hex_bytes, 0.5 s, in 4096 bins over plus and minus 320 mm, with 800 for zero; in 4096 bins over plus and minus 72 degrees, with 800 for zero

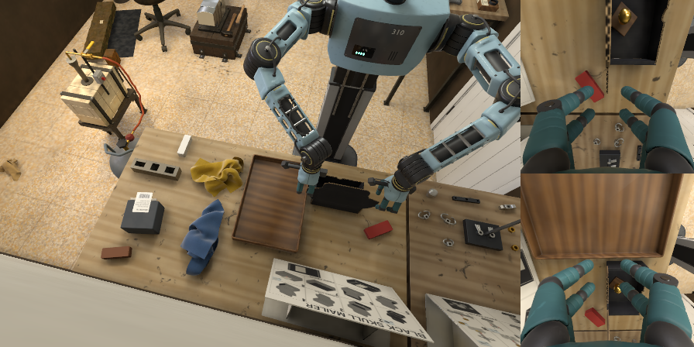R 151 888 415, 1 100 1, 22 -1 98, 35, tips 19 -26 131, 19 26 131, -19 26 131, -19 -26 131. L 415 890 355, 1 100 0, 23 0 97, 36, tips 19 26 131, 19 -26 131, -19 -26 131, -19 26 131. Base. Camera 1054, -1 89 46, 100 1 0

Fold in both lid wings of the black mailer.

7C37FF86E800800800AFF8008008008008008008008008008008008008397FD86F800800800ADD800800800800800800800800800800800800800800800
